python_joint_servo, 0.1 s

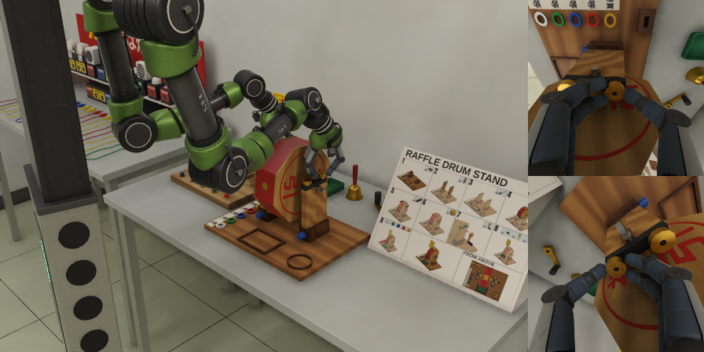R joints -28 14 90 -20 -69 -132, 571 28 208, 2 19 -98, -97 25 2, 23, tips 0 -20 144, 12 20 145, -12 19 146. L joints 0 -2 110 0 -68 -163, 521 192 209, 2 -19 -98, 97 22 -2, 20, tips 0 19 143, 12 -20 146, -12 -17 146. Torso joints 795. Base. Camera -217 -1250 905, 39 82 -43, 90 -44 -3
right.servo_j([-0.493, 0.249, 1.566, -0.342, -1.202, -2.304])
right.gripper.move(0.023)
right.move_thumb(0.000, -0.020, 0.144)
right.move_index(0.012, 0.020, 0.145)
right.move_middle(-0.012, 0.019, 0.146)
left.servo_j([-0.006, -0.029, 1.912, 0.001, -1.181, -2.840])
left.gripper.move(0.020)
left.move_thumb(0.000, 0.019, 0.143)
left.move_index(0.012, -0.020, 0.146)
left.move_middle(-0.012, -0.017, 0.146)
torso.move(0.795)
base.move(0.000, 0.000, 0.000)

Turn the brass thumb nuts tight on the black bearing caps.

right.servo_j([-0.454, 0.252, 1.562, -0.161, -1.134, -2.590])
right.move_index(0.012, 0.019, 0.145)
right.move_middle(-0.012, 0.020, 0.147)
left.servo_j([-0.074, -0.040, 1.922, -0.265, -1.232, -2.440])
left.move_thumb(0.000, 0.018, 0.143)
left.move_middle(-0.012, -0.016, 0.146)
